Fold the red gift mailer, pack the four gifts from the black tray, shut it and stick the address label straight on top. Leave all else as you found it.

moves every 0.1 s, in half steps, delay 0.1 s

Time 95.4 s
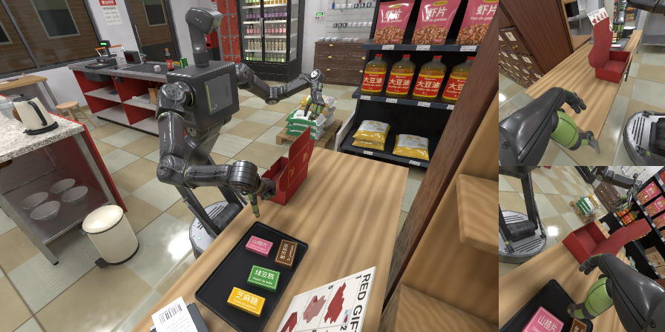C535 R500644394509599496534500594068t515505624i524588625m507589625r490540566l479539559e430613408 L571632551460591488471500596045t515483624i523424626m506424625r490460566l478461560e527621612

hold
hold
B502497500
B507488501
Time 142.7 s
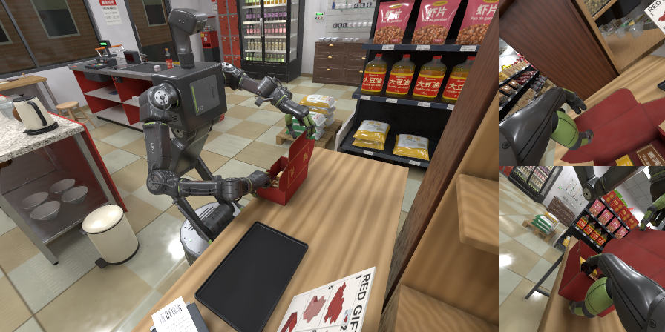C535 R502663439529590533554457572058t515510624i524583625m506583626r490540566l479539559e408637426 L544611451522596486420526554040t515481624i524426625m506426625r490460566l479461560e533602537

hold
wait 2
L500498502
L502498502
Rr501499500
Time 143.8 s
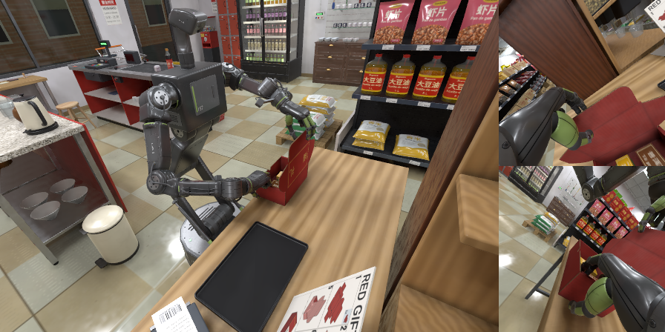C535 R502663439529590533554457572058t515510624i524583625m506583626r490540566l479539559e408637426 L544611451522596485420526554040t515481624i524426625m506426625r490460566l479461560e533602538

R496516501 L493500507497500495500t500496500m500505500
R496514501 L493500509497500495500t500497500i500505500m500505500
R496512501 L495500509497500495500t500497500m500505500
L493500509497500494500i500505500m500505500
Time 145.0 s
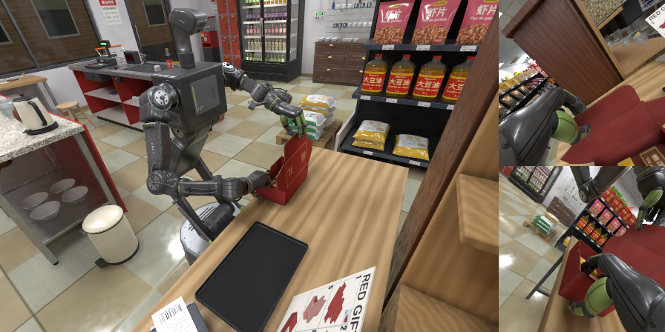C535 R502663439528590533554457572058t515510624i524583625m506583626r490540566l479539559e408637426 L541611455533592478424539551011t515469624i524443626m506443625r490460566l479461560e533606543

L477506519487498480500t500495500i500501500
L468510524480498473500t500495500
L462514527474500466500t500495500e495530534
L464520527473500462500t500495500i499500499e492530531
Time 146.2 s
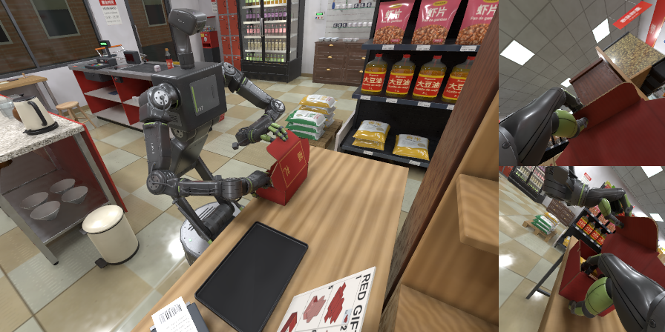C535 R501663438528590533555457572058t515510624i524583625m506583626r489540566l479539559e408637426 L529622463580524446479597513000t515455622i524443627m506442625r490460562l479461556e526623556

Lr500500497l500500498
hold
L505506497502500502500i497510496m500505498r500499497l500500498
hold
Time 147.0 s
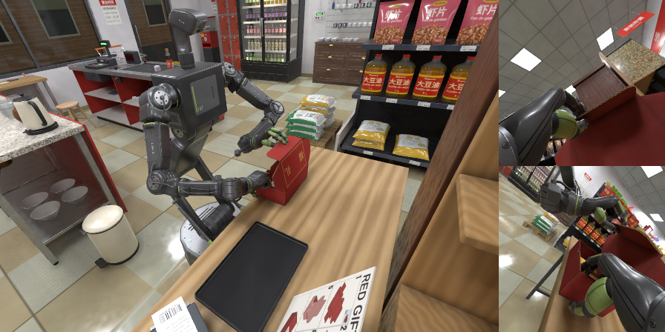C535 R501663439528590533555457572056t515511624i524583625m506582626r490540566l479539559e408637426 L529625463582518445485598510000t515458623i524444626m506444624r491459557l479460552e525625555

Rt500504500i500495500m500495500 L503516508505500507500t500504500i500498500m500498500
Rt500504500 L503516508505498505500t500506500i500496499m500496500
Rt500502500i500498500r500499500 L503516508507498507500t500518501i501485498m499484499r500500503l500500502
Rt500513498i499493499m500493498r500499498l500500499 L505516509512498514500t500519501i500486497m499481499r500500504l500500503
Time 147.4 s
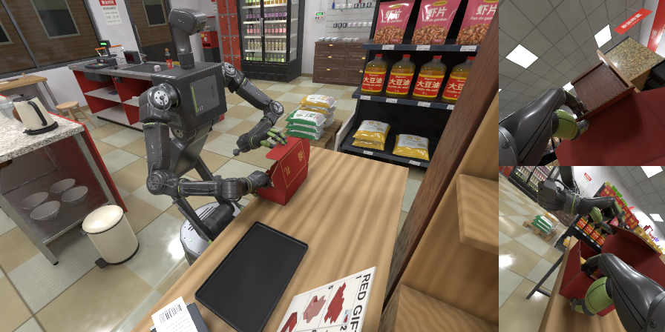C535 R501663438528590533555457572043t515517624i524576625m506575626r490541566l479539559e408637426 L528627465580522445481597512008t515461623i525438627m507438626r491459558l479460553e525626557

Rt501523495i499488498m500488497r500500497l501500497 L507516507517498523500i499485497m499483499l500501503
Rt500499500i500501500m500501500r500499501l500500501 L510516499522498531500i497493498m499490499l500500502e507492505
Ri500505501r500499501l500500501 L515518496527498538500t500503500i496499499m500496499r499500502l500500502e510488501
Rt499486502r500499502 L517516492529500538500i496504500m500502500l500500502e510486499
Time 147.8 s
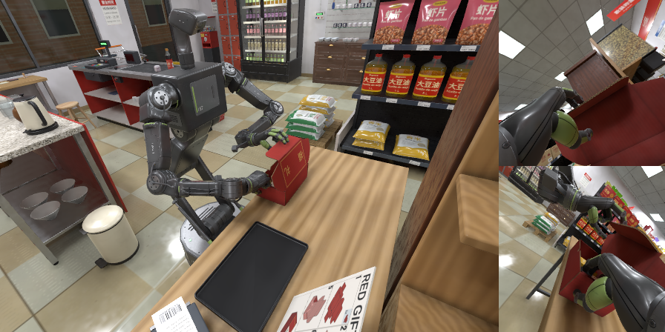C535 R501663439528590533555457572021t516531622i523568624m506567624r490541564l479539558e408637426 L528631466576540448466592522048t515479624i525416624m506415624r491459562l478460556e525625559

Rt500494500i500502500r500499502 L519516493526500532500i497508500m500505500r500500502e510488499
Rt500499500r500498502 L513512496515500520500i499509501m500508501r500500502l500500502e506492497
R497508504 L506506503i499509501m500511501r500500502
R497490504 L490492527501500508500i499508501m500512501r500500502l501500501
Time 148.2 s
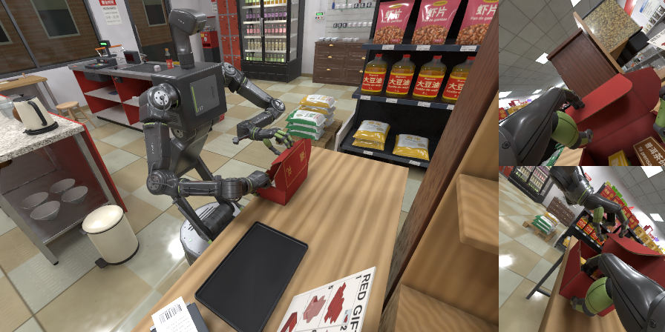C535 R501663438528590533555457572040t515519624i523574625m506574625r490541566l478539559e408638426 L530634465564563456448578535049t515481624i522420624m506413624r490460564l478460558e527623559

R495466503501500504500 L481480552496500514500i500506500m500511500
R492434499504504503500r500500499 L503480565484502528500i502502500m500508499l501501500
R487418492510510503500 L535488569474504541500i502499500m500506499e515470609
R484432482523524507500r500501499 L553492570471506546500i502498501e513450627
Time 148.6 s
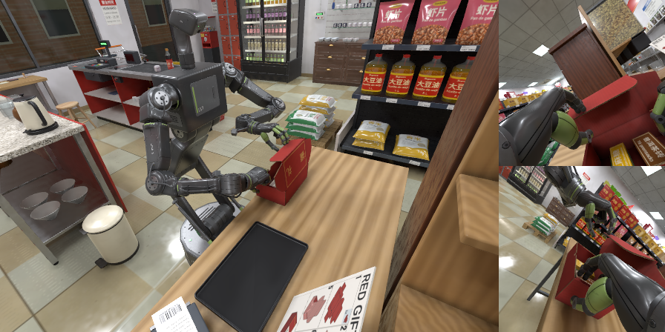C535 R500656438527590534556457570040t515519624i523574625m506574625r490539567l478539559e407636424 L528631473556567452440573532039t515481624i522428625m506425625r490460566l479460559e528623568

R484454473535538509500 L555496568471506548500e502442632
R479472465541544510500 L555498566469506550500m500499501e490434630
R475480460543544510500 L554496564469506548500e481426623
R476482458543544512500 L554496562469506548500m500498501
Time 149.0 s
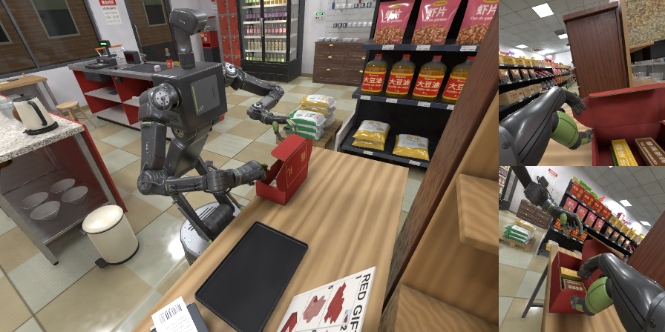C535 R497645433531582547574448542040t515519624i523574625m506574625r490540566l478539559e399636424 L539630488529569433418553520039t515480624i524426626m506428625r490460566l479461559e528610597

R476482458543544512500 L557500556469508548500
R480482457543544510500 L565506541469508548500
R486484458541544510500 L572512522469506546500
R498484457541544512500 L575518498472506545500
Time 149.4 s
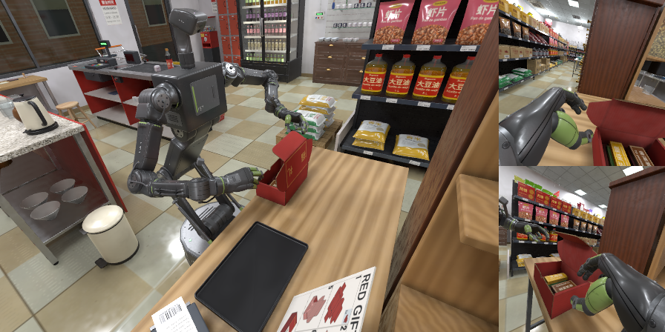C535 R493640424543568559585448497040t515519624i523574625m506574625r490540566l478539559e388637428 L551630499502556417404525514040t515480624i524426626m506426625r490460566l479461559e522596616

R510486459541544512500 L570522477474506541500
R519486462543546510500 L547516452483504524500e519544454
R525488467543546510500 L517514434e522548443
R526488469541544510500 L490506426
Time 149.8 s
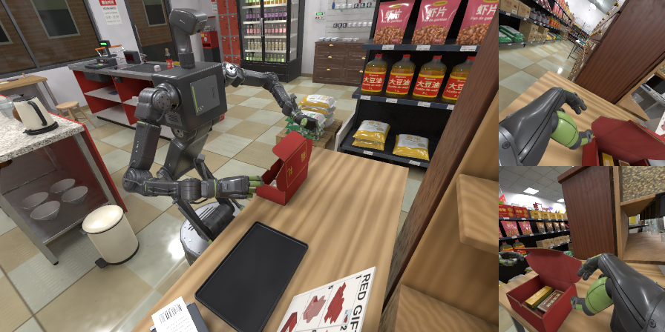C535 R495637414559553561581464453040t515519624i523574625m506574625r490540566l478539559e382637430 L565634495485537408401500516040t515480624i524426626m506426625r490460566l479461559e524601611

R528488474541544510500 L473502432
R535490483543544510500e530522516 L478498458
R543492494539540509500e559542539
R557496522523526505500e573542544
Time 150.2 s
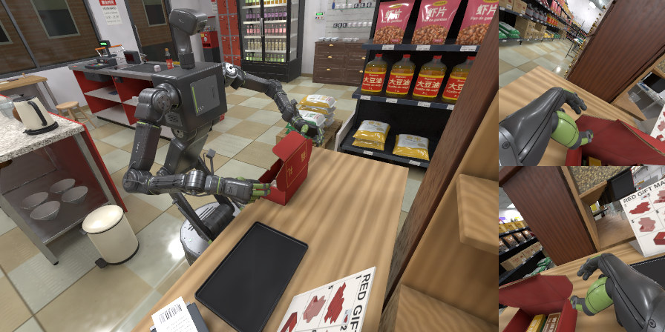C535 R503635408575540553561490421040t515519624i523574625m506574625r490540566l478539559e384639431 L562635481486537408401500516040t515480624i524426626m506426625r490460566l479461559e528608601

R564500547e571534540
R548502545e550522529
R525500526
R507498511
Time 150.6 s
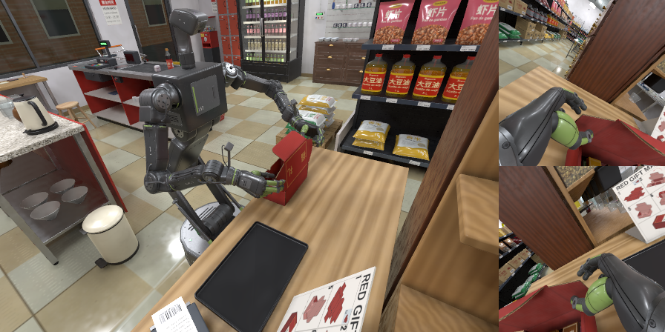C535 R516635415579537548552500414040t515519624i523574625m506574625r490540566l478539559e398646439 L563636481486537408401500516040t515480624i524426626m506426625r490460566l479461559e528608601

hold
hold
hold
R496498499t500505500i500496500m500495500 L498498502t500495500i500506500m500505500
L495498503
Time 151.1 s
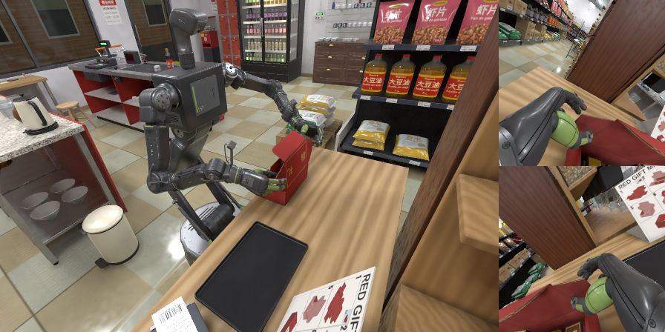C535 R517635417579537548552500414040t515519624i523574625m506574625r490540566l478539559e400647440 L562635481486537408401500516040t515480624i524426626m506426625r490460566l479461559e528608601

R496498501i500496500m500495500 L495498505i500506500m500505500
R496500501t500503500i500496500m500495500 L495498505t500496500i500506500m500506500
Rt500503500i500496500m500495500 Lt500496500i500506500m500505500
Rt500503500i500496500m500495500 Lt500496500i500506500m500506500
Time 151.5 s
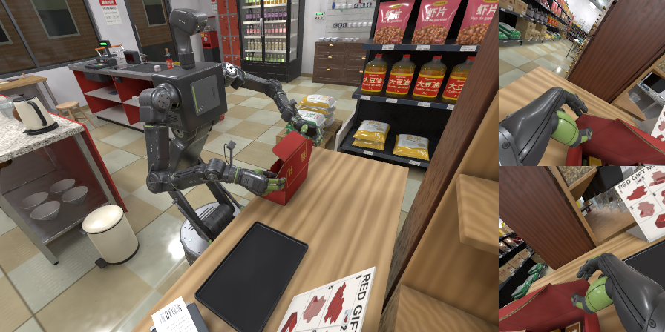C535 R516635417579537548552500414029t515524624i523570625m506568625r490540566l478539559e399647440 L562635482486537408401500516028t515475624i524433626m506432626r490460566l479461559e527608602

Rt500503500i500496500m500495500 Lt500496500i500507500m500506500
Rt500504500i500496500m500495500 Lt500496500i500506500m500506500
Ri500496500m500495500 Lt500496500i500507500m500506500
Rt500504500i500496500m500495500 Lt500495500i500507500m500506500
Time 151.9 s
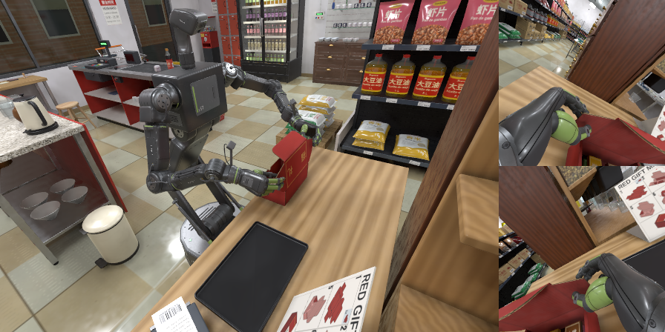C535 R516635417579537548552500414020t515528624i523564625m506562625r490540566l478539559e399647440 L562635482486537408401500516015t515471624i524441626m506440626r490460566l479461559e527608602

Rt499504500i500496500m500495500 Lt500495500i500507500m500506500
Rt499504500i500496500m500495500 Lt500495500m500501499
Rt500504500i500496500m500494500 Lt500495500
Rt500504500i500495500m500499499 Lt500499499i499502499m500502499
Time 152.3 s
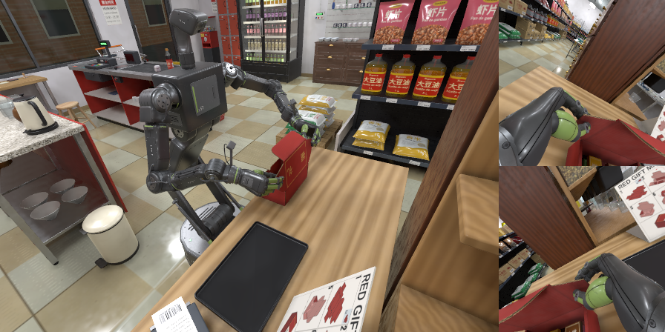C535 R516635417579537548552500414010t515533624i524560625m506556626r490540566l478539559e399647440 L562635482486537408401500516003t515465625i524449626m506445626r490460566l479461559e527608602

Rt500504500i500495500m500501499 Lt500493497i498506498m500506498r500500499
Rt500504500i500495500 Lt501486494i497509496m499510496r500500497l500500498
Rt500499500i500495500 Lt502480493i497510496m499510496
Rt501506498i499498499m500495498r500500499 Lr500500497l501500497
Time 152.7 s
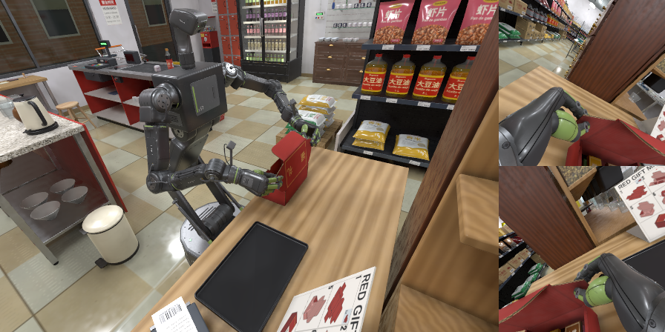C535 R516635417579537548552500414003t515536624i524554625m506556625r490540566l478539559e399647440 L562635482486537408401500516000t515464624i523451625m506447625r490460565l479461559e527608602

Rt501513495i499496497m499491496r500500497l501501498 Lr500500497
Rt502519492i498493496m499490495e485484474 Lm500509495r500500497l501499497
Rt502518493m499491496r500500497l501501497e471468446 Lr500500497
R496496499r500500497e470460439
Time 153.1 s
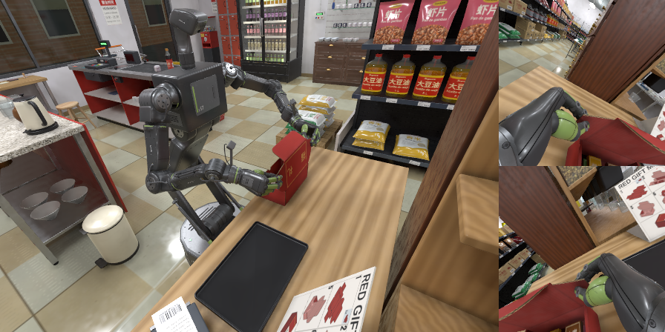C535 R516635417579537548552500415000t515539623i523551624m506555625r490540564l479540558e398645438 L562635482485537408401500516000t515463624i523451625m506447625r490460561l479461555e527608602

Rt502516494m499490496r500500497l500500498e474458442 Lr500499497l500500498
Rr500500497l500500498e479456447
R498498502r500500497l500500498e485456451
Re488456454 Lr499499498l500499499
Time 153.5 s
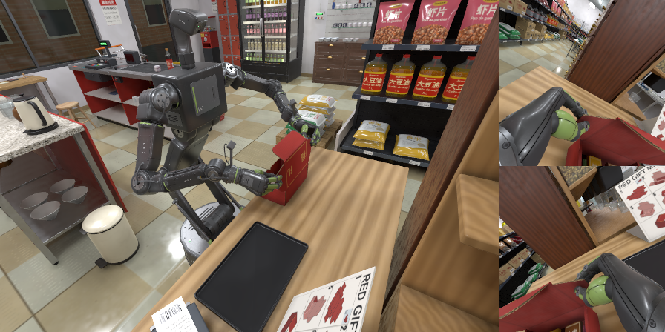C535 R516635417580537548552499414000t515539623i523551624m506554625r490540561l479540555e392636425 L562635482486537408401500516000t515463624i523451625m507448625r491459558l479460553e527608602

Rr500501497l500501498e492456458
R498498502502500500500e495458463
R495500507502508500500e497494495 L492500503500490500500r500499499l500499499
R488500514500522500500m500490495r500501499l500501498e498544542 L483500506500476500500
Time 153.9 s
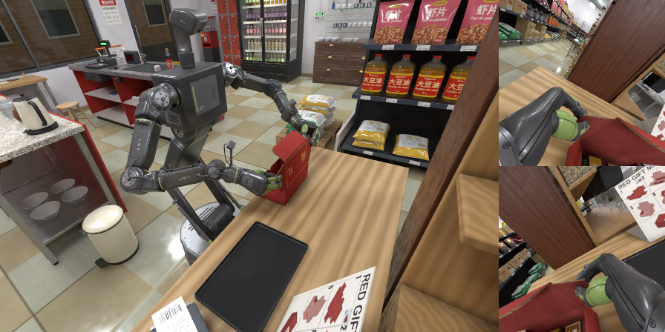C535 R516635417580537548551500414000t515539623i523551624m506554625r490541557l478541553e390627416 L562635482486537408401500516000t515463624i523451625m507448625r490458557l479459552e527608602

R481500520500532500500 L477500509500468502500
R483502520502536500500 L475500509500466502500
R485502522502534500500r499501499 L473500506500466500500e485542476
R484502526500532500500 L469502502498468500500e486542470
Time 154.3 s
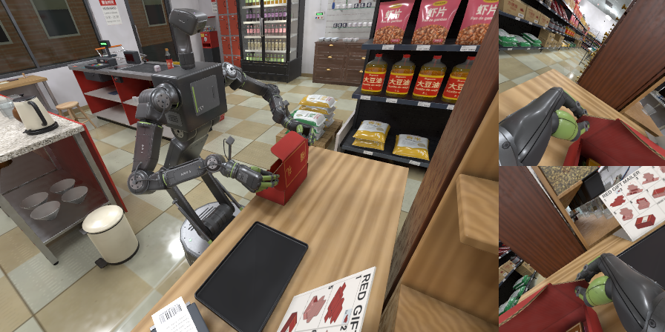C535 R513635419588537530533500405000t515539623i523551624m507555625r490542557l478542551e390639429 L558636483505538408400500495000t515462624i523451625m507447625r490458556l478458551e524615601

R486504530500530500500 L466502499498470500500
R489504533502528500500 L462502495500472500500
R493504535502528500500 L463502491500474502500t503483493i498509496m498510494r500499500
R497506538502526500500e532526573 L464502485500474502500
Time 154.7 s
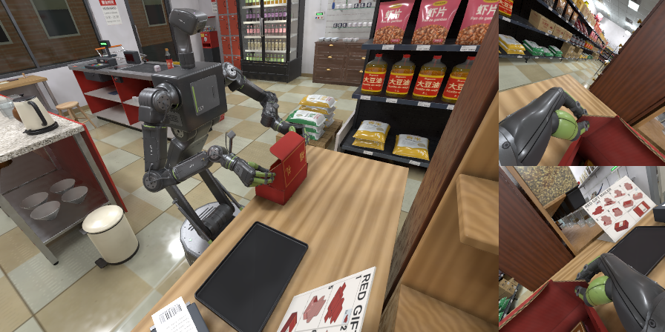C535 R511636424592537510511500401000t515540623i523552624m506554625r490542556l478542551e394649448 L553637484526538411404501472000t515462624i523450625m507447625r490458556l478458551e520624594

R503506537502526500500e533516553 L464502481500474500500
R507506535502526500500e538512544 L467502475500474500500
R513506534502528500500e545508537 L472502472500474500500m499508497
R518506533502528502500e550504529 L474502470500474500500
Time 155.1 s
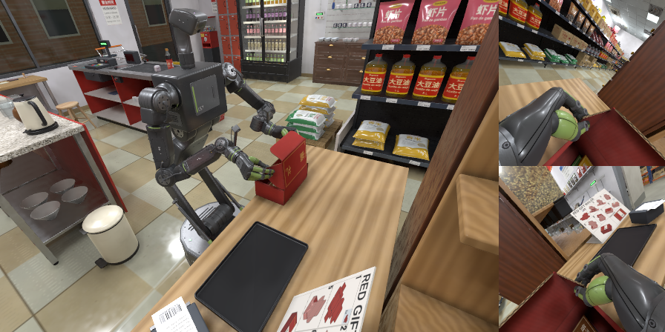C535 R511636431593537491490500400000t516539624i523553625m506552624r490542556l478542551e401653460 L547638482544538418412500453000t516462624i524450626m506449624r490457556l478458551e515635581

R508514531502518502500e531500512 L474508480500480500500t501482493m500505498e455538443
R492526529e494502501 L472520496500492502500e456532482
R482538526t499516494i498493497m499492496r500501500e470502500 L471532508
R481544524e461500503 L472538510
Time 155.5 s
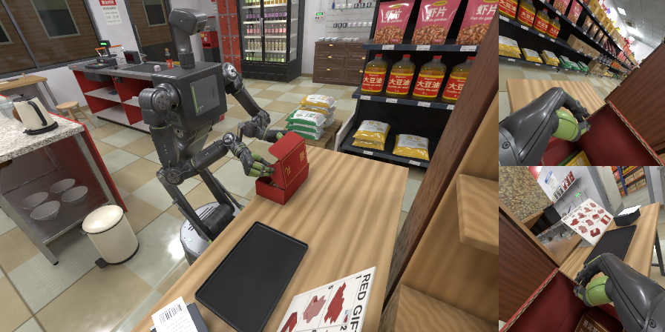C535 R511638435590536476475500403000t517539624i524554625m506553625r490542556l478542551e406654463 L542640479556537426420500440000t517463624i524449626m506450624r490457556l478458551e507642570

R483548518502494502500t498515494i498489496e460500500 L479542509500506500500t499482493i497511496
R486552510502492502500 L485546508502508502500
R489546505503492505500 L491540507502510502500
R496532499503490505500i497491496 L495526503502510502500
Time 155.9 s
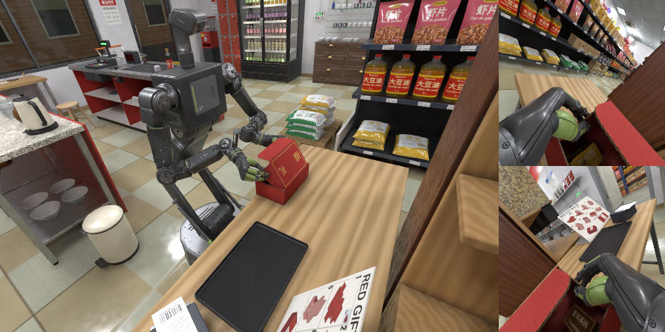C535 R506646439591535478477499403000t516539623i524555625m506554625r490543556l478542551e398654463 L538648483555537425419501442000t516463624i524447626m507449625r490457556l478458551e504644576

R500520498 L500514500502508502500i496513495m499507496
L499508496
hold
Lt502483493i497514494
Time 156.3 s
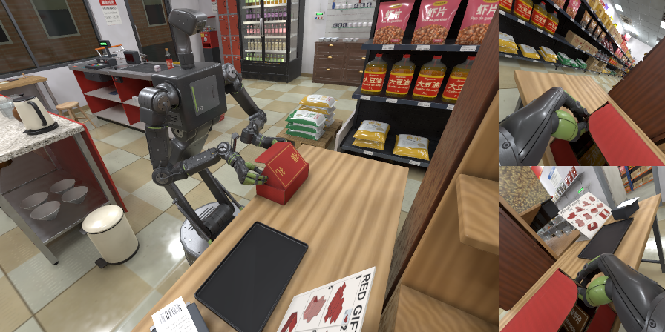C535 R505650439591536481480500402000t515538624i523554625m506553625r490543556l478542551e395653462 L537651484552537423417500445000t515463624i524448626m507448625r490457556l478458551e503643579

R502508500
Rt500508498i499496499m500496498 Li497512495
R502506500t500499500i500501500m500501500 Li496510496
Rt500498500i500502500m500502500
R502506498t500496500i500504500m500504500 Li495513495
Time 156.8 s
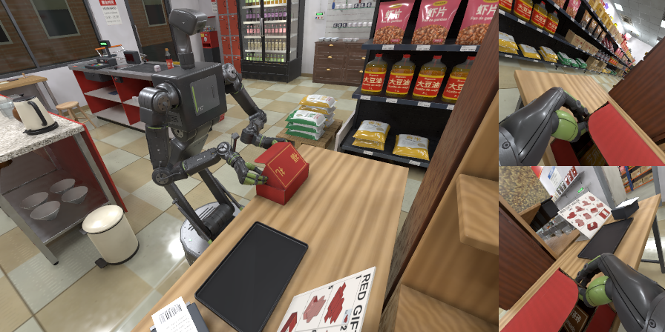C535 R505650439591536482480500402002t515537624i524556625m506554625r490543556l478542551e395653462 L538651484552537423417500445000t516463624i525448626m507449624r490457556l478458551e503643579

Rt500488500i501512500m500514500r500499502l500499502
Rt500478501i500523500m500522500r500497504l500499503
R492500503i500522499m500521500r500498506l501498506
R480498511i499512500m500512500r500499503l501499504
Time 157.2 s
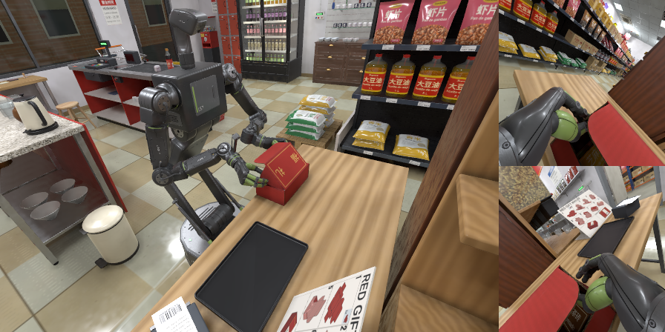C535 R505651439591537483481500402035t515522625i524573625m506572625r490541559l478541553e395653462 L538651484551537423417500445000t516463624i523448626m507449624r490457556l478458551e503643579

R466494509499488506500i500503500r500500502
R454488498498470514500r500500502l500500502e433472432
R451484477498456518500e421448386
R457482458497450520500r500500502e425418356
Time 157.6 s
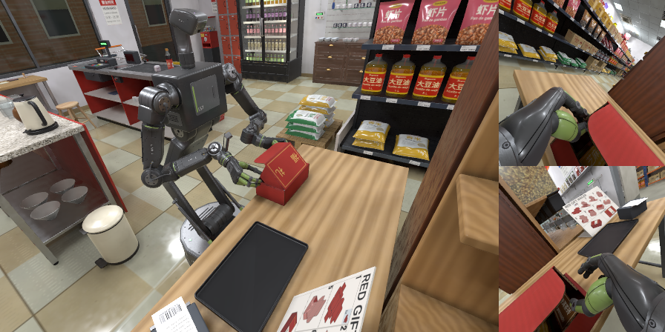C535 R497649440590544496496499400050t515514625i524580625m506579625r490540563l478540557e386651456 L538651484551537422417500445000t516463624i523449626m507449624r490457556l478458551e503643579

R466478451497448522500r500500502l500500502e439392346
R473470450494450525500r500500502e456370353
R486446458488460529500r500500502e492372372
R502418470479468533500l501499501e532394399
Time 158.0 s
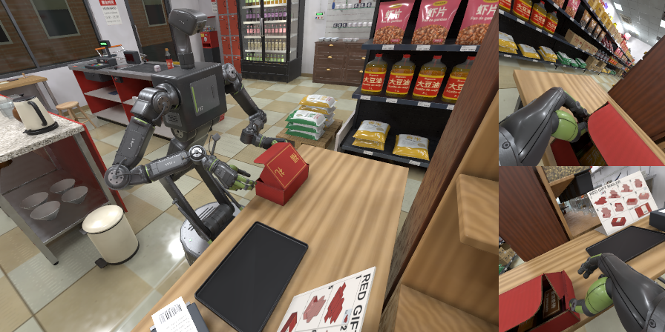C535 R490644430577559525533498406050t515514625i524580625m506579625r490540565l478540559e372628424 L537651483551537423417500445000t515463624i523449626m507449624r490457556l478458551e503643579

R521412493475474537500e570440429
R536422517473476537500
R549442543473474537500 Lm499505497
R559464567471474536500
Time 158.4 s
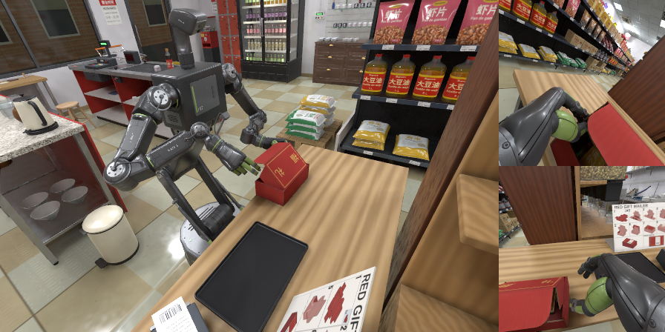C535 R495627429552581525552492415050t515514625i524580625m506579625r490540566l479539560e387614408 L537651483551537423417500445000t515463624i523449626m507449624r490457556l478458551e503643579

R566478580471474536500
R565482584471474536500
R563484585471474534500e663466535
R563488585471474534500e649450545
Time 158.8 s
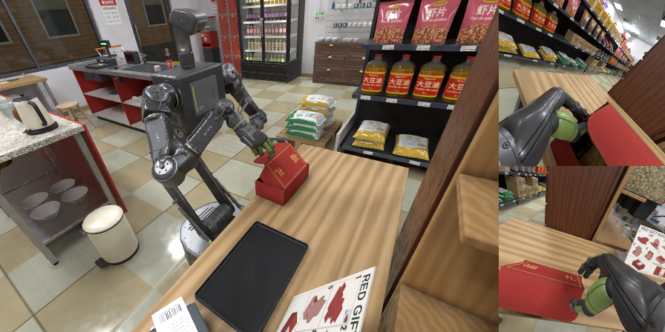C535 R508624447523596513571493430050t515514625i524580625m506579625r490540566l479539560e425615410 L537651483551537422416500445000t515463624i523449626m506449624r490457556l478458551e503643579

R559502583476478529500e623442547
R554522576483486520500e590462549
R542542560490492511500e556496546
R528552542e526514532
